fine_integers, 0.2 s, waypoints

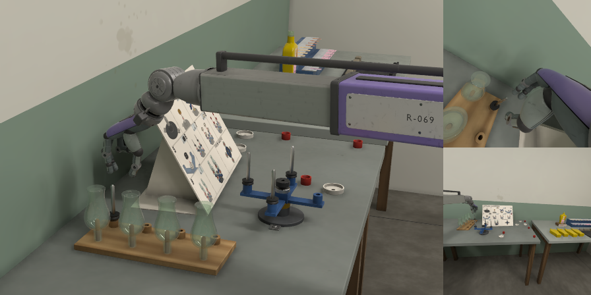R 873 -196 152, 0 0 -100, 99 -16 0, 37, tips 15 22 122, 24 73 123, 6 73 123, -8 31 78, -18 32 70. Base. Camera 240 1141 720, 27 -90 -33, -95 -30 2
87269,-19597,15209,-23935,-20330,55,3663,1486,2161,12222,2353,7331,12313,572,7315,12295,-848,3141,7831,-1839,3199,7034,0,0,0

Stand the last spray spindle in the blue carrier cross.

89354,-18899,13385,-24020,-20288,-59,3685,1472,2173,12222,2350,7336,12313,569,7320,12292,-883,3147,7749,-1812,3218,7074,1,-1,0
